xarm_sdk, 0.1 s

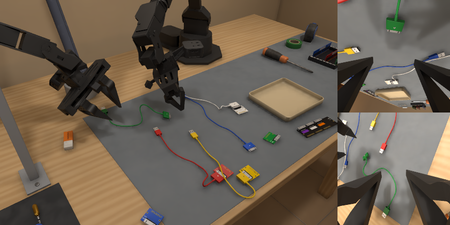R 243 -44 82, 33 45 -83, 24 -89 -38, 39. L 299 137 55, 25 33 -91, -81 58 -1, 64. Camera 740 -326 498, -58 55 -61, 69 72 -1
right.set_servo_cartesian([243.4, -44.3, 81.8, -155.3, -23.7, 4.8])
right.set_gripper_position(500)
left.set_servo_cartesian([299.0, 136.6, 54.5, -179.4, 24.7, -125.3])
left.set_gripper_position(831)

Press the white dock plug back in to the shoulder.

right.set_servo_cartesian([249.5, -17.4, 77.4, -160.0, -24.2, 12.8])
right.set_gripper_position(501)
left.set_servo_cartesian([317.6, 162.8, 59.7, -179.6, 24.0, -121.6])
left.set_gripper_position(830)
